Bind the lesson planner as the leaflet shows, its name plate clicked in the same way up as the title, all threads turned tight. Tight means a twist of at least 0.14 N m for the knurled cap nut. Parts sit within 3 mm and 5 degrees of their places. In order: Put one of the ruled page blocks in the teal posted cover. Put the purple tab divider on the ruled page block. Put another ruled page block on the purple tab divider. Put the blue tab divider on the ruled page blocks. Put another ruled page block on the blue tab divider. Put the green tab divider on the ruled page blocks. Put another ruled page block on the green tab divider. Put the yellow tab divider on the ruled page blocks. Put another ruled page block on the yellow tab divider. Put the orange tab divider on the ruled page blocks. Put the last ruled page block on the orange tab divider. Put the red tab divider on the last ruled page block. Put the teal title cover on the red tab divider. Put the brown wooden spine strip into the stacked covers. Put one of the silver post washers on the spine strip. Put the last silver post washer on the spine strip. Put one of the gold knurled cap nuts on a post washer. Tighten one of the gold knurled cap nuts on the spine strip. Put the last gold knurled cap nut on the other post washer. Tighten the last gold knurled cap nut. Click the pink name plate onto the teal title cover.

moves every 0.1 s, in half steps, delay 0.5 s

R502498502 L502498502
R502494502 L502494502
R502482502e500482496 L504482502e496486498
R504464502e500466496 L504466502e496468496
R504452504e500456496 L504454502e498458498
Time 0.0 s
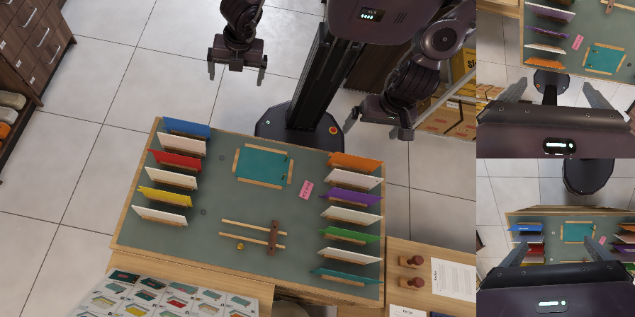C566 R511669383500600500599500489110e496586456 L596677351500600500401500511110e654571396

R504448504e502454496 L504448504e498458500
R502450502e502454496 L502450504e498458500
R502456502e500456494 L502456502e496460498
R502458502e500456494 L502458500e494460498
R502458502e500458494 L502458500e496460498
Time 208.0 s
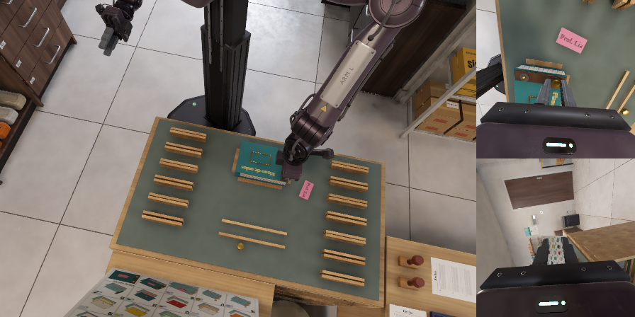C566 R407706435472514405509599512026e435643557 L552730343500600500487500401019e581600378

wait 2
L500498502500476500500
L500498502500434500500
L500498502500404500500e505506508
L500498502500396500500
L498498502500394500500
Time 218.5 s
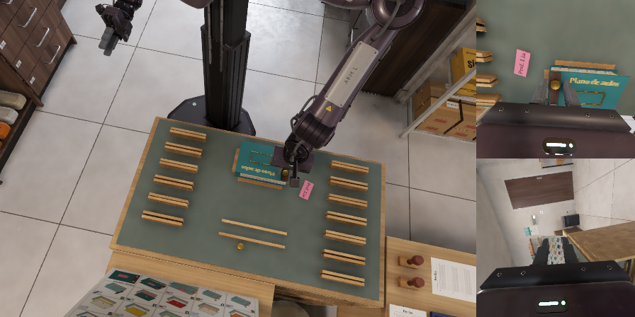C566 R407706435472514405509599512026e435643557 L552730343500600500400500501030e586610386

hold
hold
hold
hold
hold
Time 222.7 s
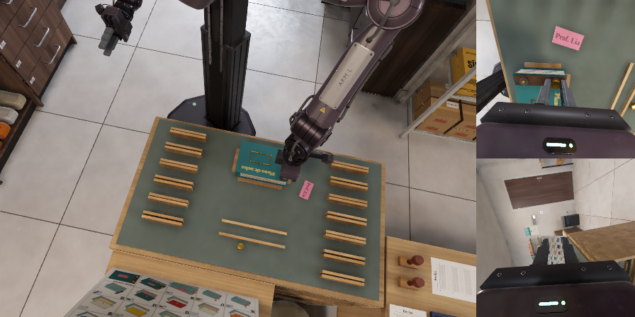C566 R407706435472514405509599512026e434643557 L552730343500600500476500403018e580600377

L500498502
hold
L498498502498494500500e504506504
L498498502500456500500e506506506
L498498502500414500500
L500500504500396500500
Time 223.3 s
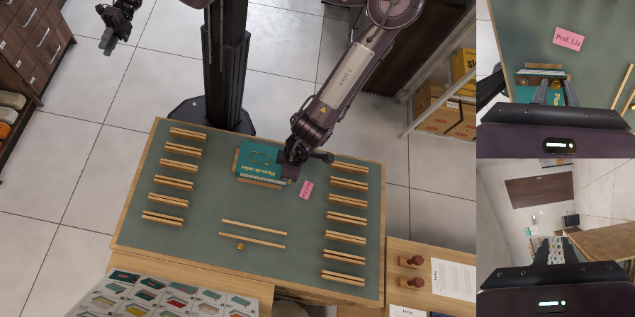C566 R407706435472514405509599512026e434643557 L553730343500600500476500403030e580600377

L498498502500392500500
L498496502500392500500e505508508
L500498504500392500500
L500498502500392500500
L500498502500394500500
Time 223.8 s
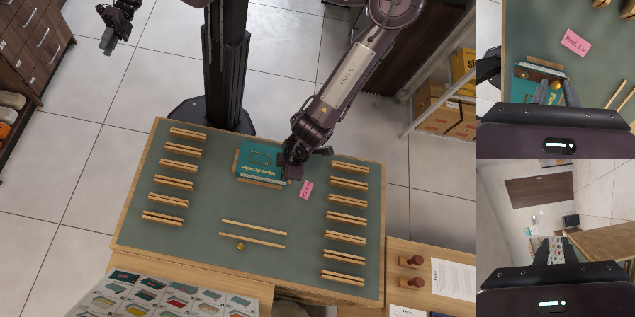C566 R407707435472514405509599512026e435643557 L553730343500600500510500400030e581601378

L498498502500392500500
L498498502500392500500e505510508
L500498502500392500500
L500498502500392500500
L500498504500392500500
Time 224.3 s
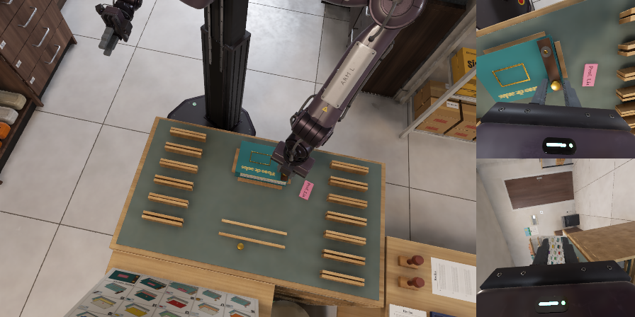C566 R407706435472514405509599512026e435643557 L553730343500600500594500466030e582602380

L498498502500394500500e504510504
L498500502500394500500
L498500500500392500500
L500498502502392500500e504510506
L500496502500392500500
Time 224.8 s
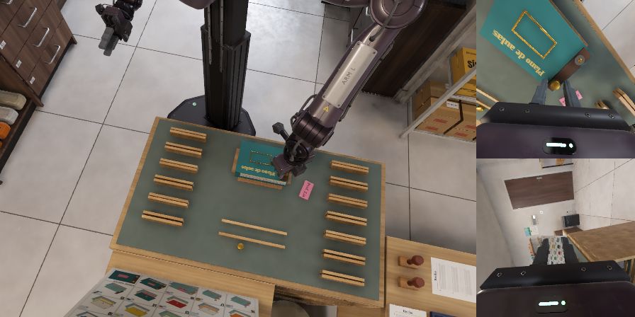C566 R407706435472514405509599512026e435643557 L553730343500600500578501563030e583603381

L500498504500392500500
L498498502500392500500e504508506
L498498502500394500500
L498498502500394500500e507516511
L500500502502392500500
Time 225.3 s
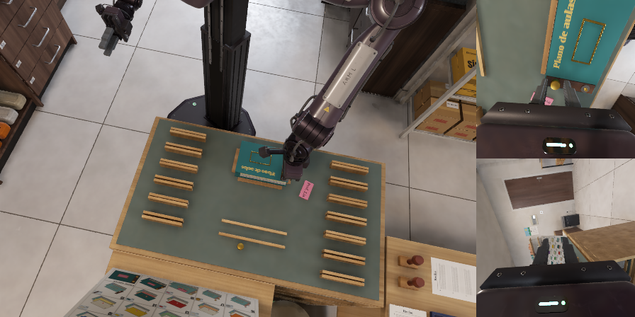C566 R407707435472514405509599512026e435643557 L552730343500600500497500600030e584605382

L500498500500392500500
L500498502500392500500
L498498504500400500500e505512512
L498498502500438500500
hold
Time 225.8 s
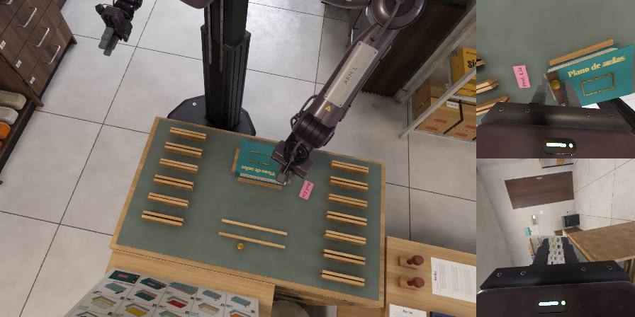C566 R407706435472514405509599512026e435643557 L552730343500600500413500550030e585608385

L500500502500498500500
L498498502500500500470
hold
hold
hold
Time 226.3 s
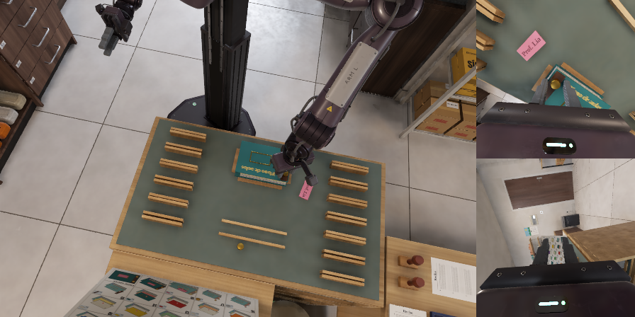C566 R407706435472514405509599512026e435643557 L553730343500600500407500464030e586611387

hold
hold
L500500502500508500500
L500500502498546500500
L500500502498586500500
L500500502500604500500e497490492
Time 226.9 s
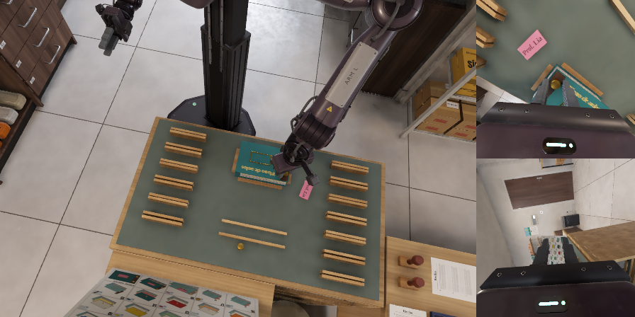C566 R407706435472514405509599512026e435643557 L552730343500600500407500464019e586611387

L500500502500606500500
L498498502500608500500
L498500502500608500500e497492492
L498500502500608500500
L498500502500608500500
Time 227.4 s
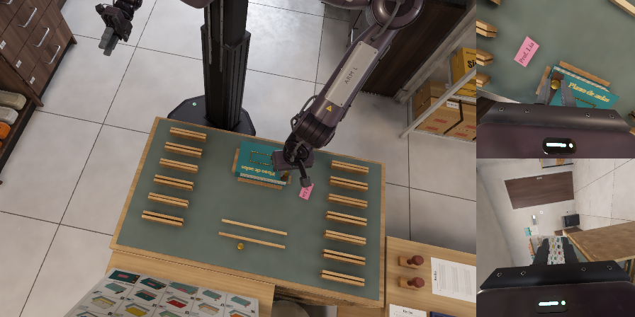C566 R407706435472514405509599512026e435643557 L552730343500600500400500507019e585609386

L498500502500608500500
L498498502500608500500e498496496
L498498504500608500500
L498500504500606500500
L498500504500606500500
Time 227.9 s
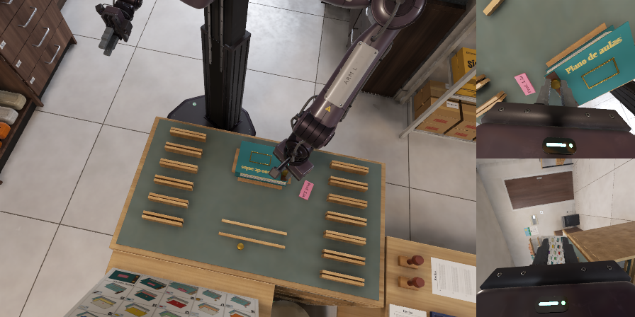C566 R407706435472514405509599512026e435643557 L553730343500600500454500589019e584606383

L498500504498608500500
L498498504498608500500e498496498
L498498504500608500500
L498498506500608500500
L500498506500608500500
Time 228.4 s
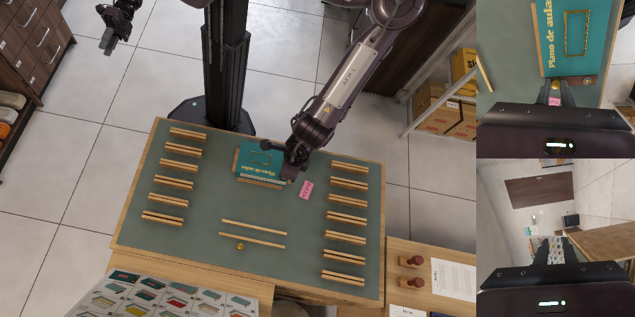C566 R407706435472514405509599512026e435643557 L553730343500600500552500586019e583604381

L500500506500608500500e496498494
L500500506500608500500
L500498504500608500500
L500498504500608498500e500500500
L502498504500608498500
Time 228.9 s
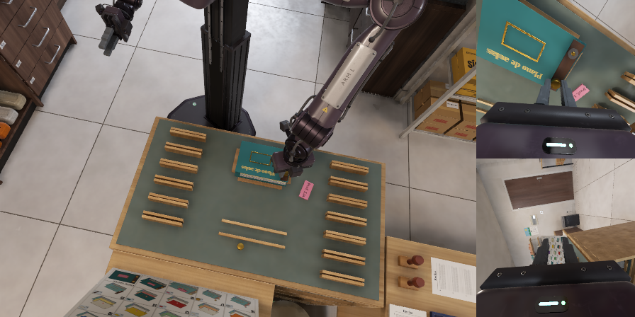C566 R407706435472514405509599512026e435643557 L552730343500600499600500500019e582602379

L502498504500606500500
L502498504500608500500
L502498504500600500500
L502498504500562500500
hold
